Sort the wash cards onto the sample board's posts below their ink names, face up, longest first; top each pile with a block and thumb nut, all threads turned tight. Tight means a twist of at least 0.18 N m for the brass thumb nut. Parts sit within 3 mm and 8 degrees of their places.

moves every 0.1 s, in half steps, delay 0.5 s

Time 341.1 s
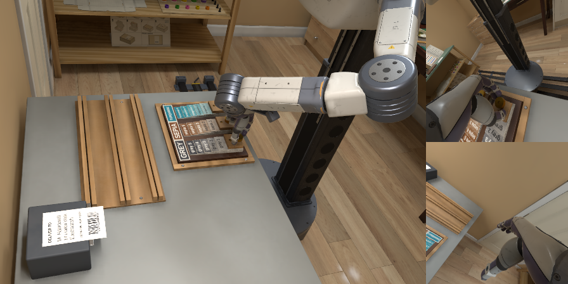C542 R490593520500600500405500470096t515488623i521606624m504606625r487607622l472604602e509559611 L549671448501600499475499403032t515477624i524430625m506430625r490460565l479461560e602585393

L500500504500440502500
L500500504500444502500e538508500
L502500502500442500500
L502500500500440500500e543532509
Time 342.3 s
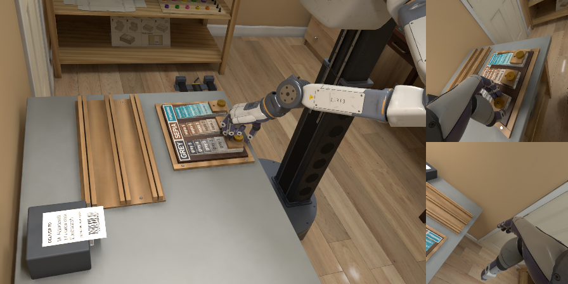C542 R490593520500600500405500470096t515488623i521606624m504606625r487607622l472604602e509559611 L549671448501600500598499478032t515477624i524430625m506430625r490460566l479461560e630589393

L500500502498442498500
L500502500498474498500
hold
hold
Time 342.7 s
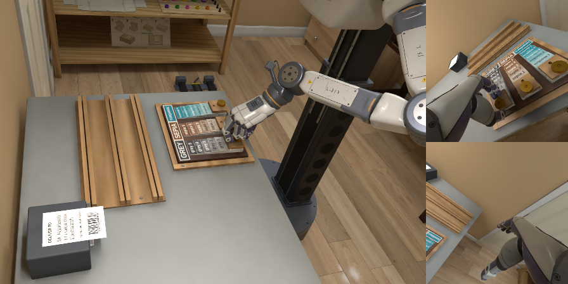C542 R490593520500600500405500470096t515488623i521606624m504606625r487607622l472604602e509559611 L549671448500600500588500547032t515477624i524430625m506430625r490460566l479461560e629606400

hold
L500500502
Lt500495500i500504500m500505500
L500500500500502500500
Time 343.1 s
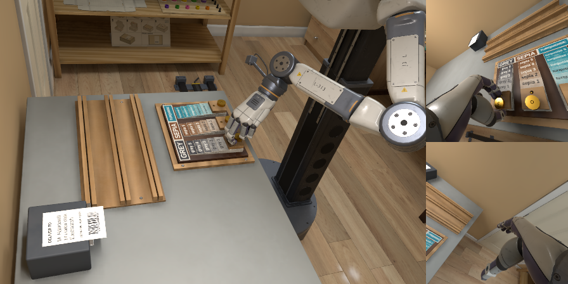C542 R490593521500600500405500470096t515488623i521606624m504606625r487607622l472604602e509559611 L549671448500600500573500569032t515477624i524430625m506430625r490460566l479461560e626614405

L500500500500504500500t500495500i499505500m500505500
L500500500500504500500t500495500i499505500m500505500
L500500500500506500500t499501500i500505500m500501500
L500500500500506500500i500505500
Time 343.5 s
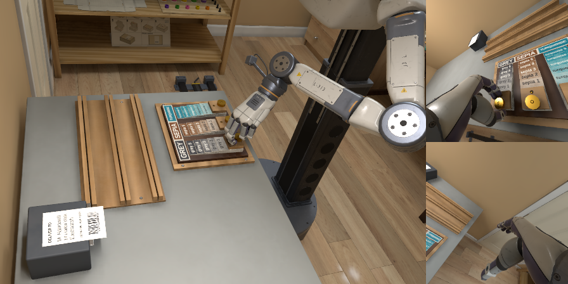C542 R490593520500600500405500470096t515488623i521606624m504606625r487607622l472604602e509559611 L549671448500600500573500568029t515475624i524431625m506431625r490460566l479461560e626614405

L500500500500508500500t500497499i500500499m500502499
L502500500502520500500t500490498i499501499m500505498r500500499l500500499
L502500500502538500500t501485496i499504498m500507497r500500497l500500497
L500500500500570500500i499505499l501500497
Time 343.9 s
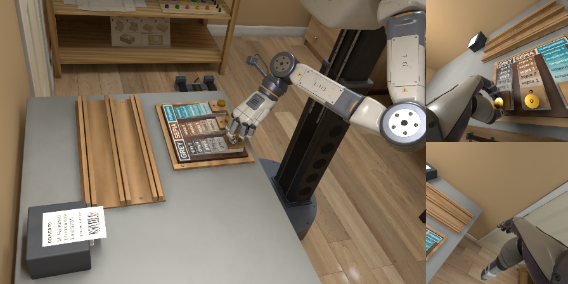C542 R490593520500600500405500470096t515488623i521606624m504606625r487607622l472604602e509559611 L549671448500600500575500567021t516472625i523436625m506436626r490460566l479461560e626613405

L500500500500596500500t500486496i499506498m499507497r500500497
L500500498502604500500t500484495i499507498m499508497r500500497l501499498
L500500500502600500500t500483495m500509497l501500498
L500498500502588500500r500500497l500500498
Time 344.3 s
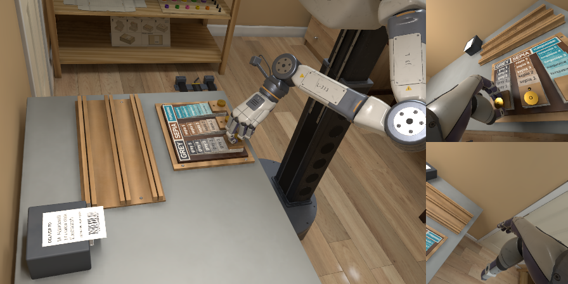C542 R490593521500600500405500470096t515488623i521606624m504606625r487607622l472604602e509559611 L549671448500600500584500554019t516471624i523437625m507436625r490460565l478461558e628609402

L500498498502574500500i499507498l500500498
L498500498502562500500m499509497r500499497l500500498e474460485
L498500500502558500500
L498500498500558500500t499483495l500499498
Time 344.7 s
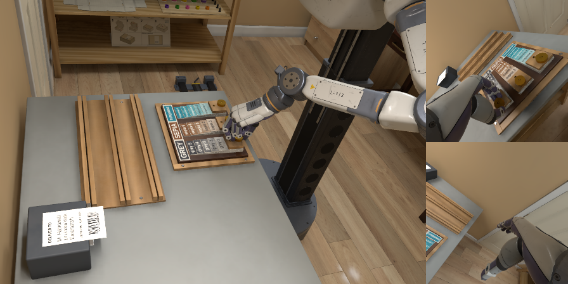C542 R490593520500600500405500470096t515488623i521606624m504606625r487607622l472604602e509559611 L549671448501600499599499488018t517470624i523438625m506437625r490460561l479460555e632592394

L498500498500558500500r499499498
L498500498500558500500
L498500500502560500500
L498500500502572500500t498483495r500498499l500499499
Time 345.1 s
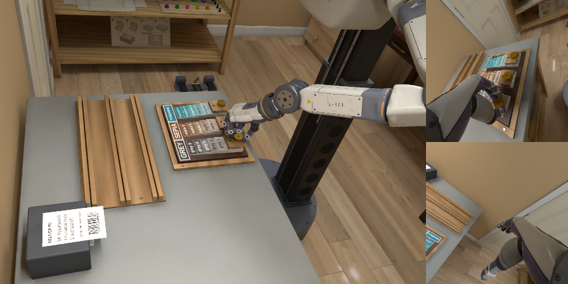C542 R490593520500600500405500470096t515488623i521606624m504606625r487607622l472604602e509559611 L549671448501600500585499447018t517470624i523438625m506437625r491459558l479460553e629586391

L498500502500592498500
L498498502500606498500
L498498502500614498500e413526520
L498500502500614500500
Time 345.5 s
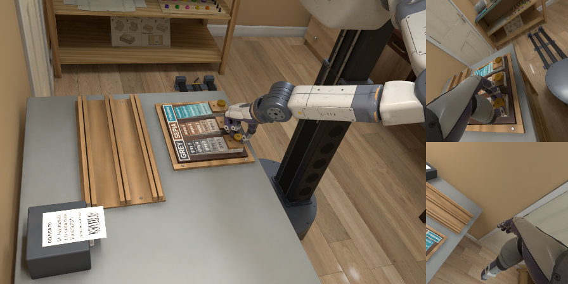C542 R490593521500600500405500470096t515488623i521606624m504606625r487607622l472604602e509559611 L549671448500600499556499417018t517470624i523438625m506437625r490458556l478459551e623583390

L498498502500614500500
L500498504500614498500e408512534
L500500504498614498500
L498498504498614498500e415496536
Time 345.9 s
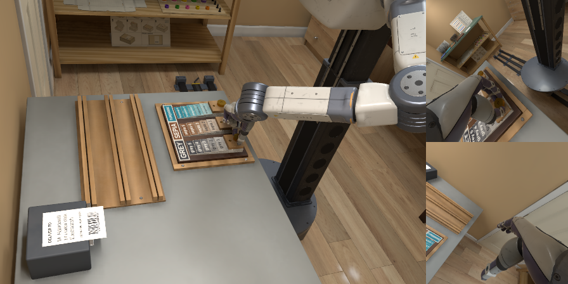C542 R490593520500600500405500470096t515488623i521606624m504606625r487607622l472604602e509559610 L549671447500600500493500400018t516470624i523438625m506437625r490457556l478458551e612587392

L498498504498614498500
L500498502498616500500t497483495e434486533
L500498502498616500500
L500498504498616500500
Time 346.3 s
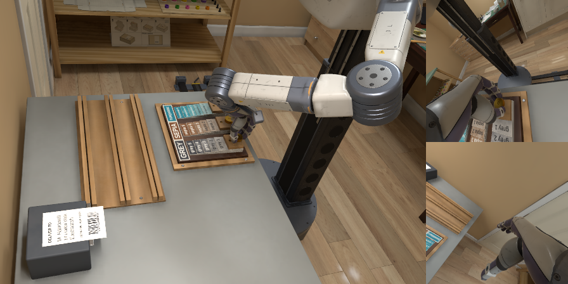C542 R490593520500600500405500470096t515488623i521606624m504606625r487607622l472604602e509559610 L549671447499600501416500445018t516470624i523438625m506437626r490457556l478458551e590591400

L500498504498616500500e453470523
L502498504498602500500e458460517
L502498502498580500500
L502498502498550500500e481478510
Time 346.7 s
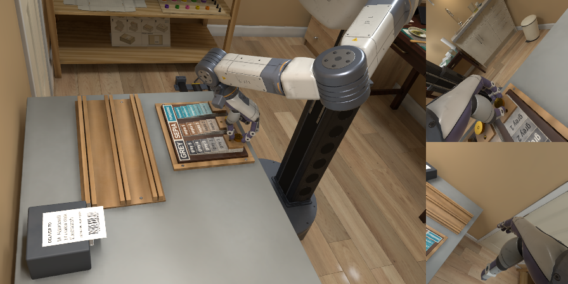C542 R490593520500600500405500470096t515488623i521606624m504606625r487607622l472604602e509559610 L549671447500600501401499513018t516470624i523438625m506437626r490457556l478458551e580589405

L502498502498522500500
hold
hold
Lt497484495
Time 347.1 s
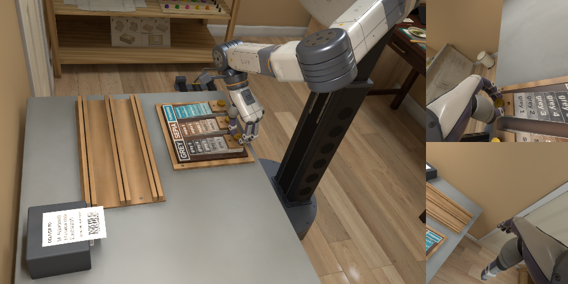C542 R490593520500600500405500470096t515488623i521606624m504606625r487607622l472604602e509559611 L549671447500600501442500581018t516470625i523438625m506437626r490457556l478458551e570583409

L502498502500498500500t499492498i500503499m500504498
L502500502500494502500t500501500i500499500m500499500
L502500502500478502500t500502500i500498500m500498500
L502500502500458500500t500504500i500496500m500496500
L500500500500426500500t499506500i500494500m500494500r500502502l500501502
L498500500500400500500i500493500r500501504l500501503
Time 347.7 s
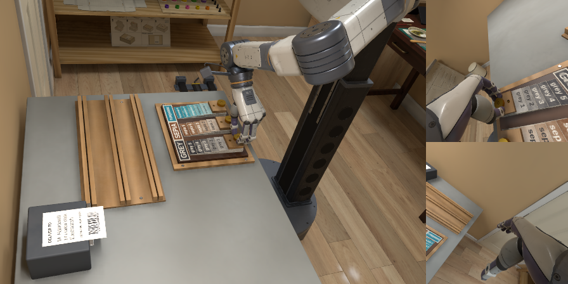C542 R490593520500600500405500470096t515488623i521606624m504606625r487607622l472604602e509559611 L549671448501600500450500586018t516470625i523438625m506437626r490457556l478458551e568581410

L498500498500388500500t500502499i500497500m500498499r500503504l501502506e530514481
L500500498500386500500r500501506l500501504
L500500498500384500500t500499500i500501500r500501503l500500502
L502500500500386500500r500500502l500500502
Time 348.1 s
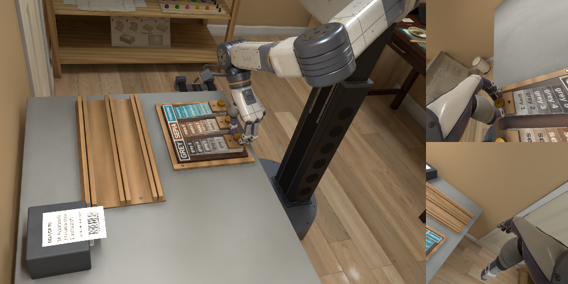C542 R490593520500600500405500470096t515488623i521606624m504606625r487607622l472604602e509559611 L549671448500600500436500577024t516473625i524435625m506434626r490457556l478458551e569582410

L500500500500386500500r500500502e567502463
L500500498500384500500
L500500498500386502500r500500502l501500501
L502500500500386502500r500500502l501500501e591488464
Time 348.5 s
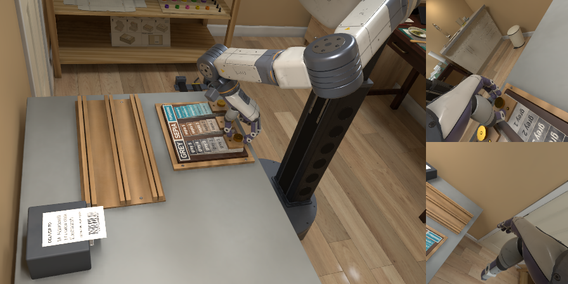C542 R490593520500600500405500470096t515488623i521606624m504606625r487607622l472604602e509559611 L549671448500600500400500501032t515477624i524430625m506430625r490460562l478460556e578586404

L502500500500386502500
L502500500500388502500l500501501
L502500500500394502500
L500500500500400502500e570472484
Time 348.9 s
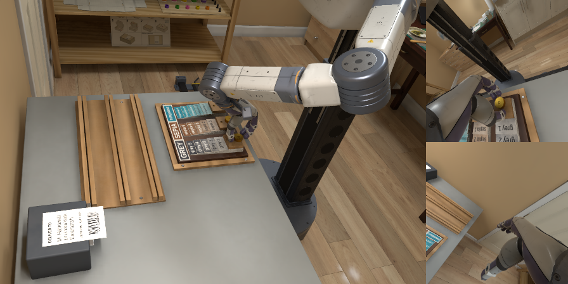C542 R490593520500600500405500470096t515488623i521606624m504606625r487607622l472604602e509559611 L549671448501600499432500427031t515476624i524430625m506430625r490460564l478460558e594587397

L500500500500414502500
L502498502500430504500
L502498502500442502500
L502500502502444502500e534508502
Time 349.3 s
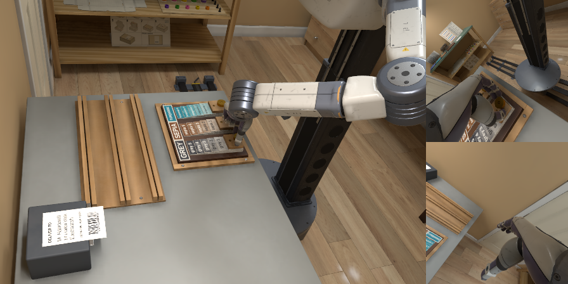C542 R490593520500600500405500470096t515488623i521606624m504606625r487607622l472604602e509559611 L549671448501600499497499400031t515476624i524430625m506430625r490460566l479461559e608584392

L500500502500442500500e542524505
L502500502500440500500e543534509
L500500500500440500500
L500500498500440502500
